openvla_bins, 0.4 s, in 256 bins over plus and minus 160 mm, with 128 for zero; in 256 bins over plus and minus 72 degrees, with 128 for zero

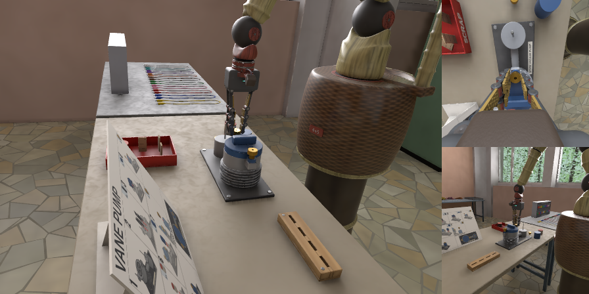R 48 -62 978, -8 90 42, 96 -4 27, 24. Base. Camera 515, 7 -90 -43

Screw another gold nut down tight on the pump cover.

128 128 128 122 200 162 0 128 128 128
